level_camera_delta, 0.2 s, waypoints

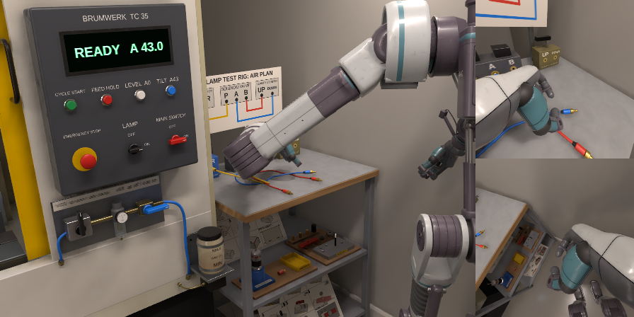R 610 555 1495, -75 66 1, 47 54 70, 15, tips 24 33 133, 26 83 135, 8 55 93. L 220 593 1825, 59 80 11, 19 0 -98, 16, tips 24 -32 133, 26 -84 135, 9 -55 93. Base. Camera 645, -2 29 96, 100 5 0

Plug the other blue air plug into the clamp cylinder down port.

R500500500500500500501t500500500i500500501m500500500 L502510498499516499501t500500500m500500500 B500500500
